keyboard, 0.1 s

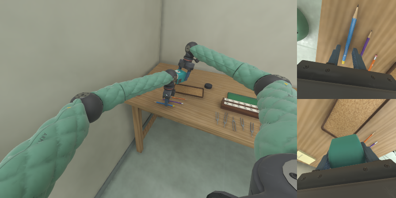R 257 480 881, -18 98 -11, 53 1 -85, 74. L 129 586 698, 0 100 0, 34 0 94, 33. Camera 609, 0 62 78, 100 0 0

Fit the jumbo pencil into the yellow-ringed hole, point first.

R> x10 L> f3
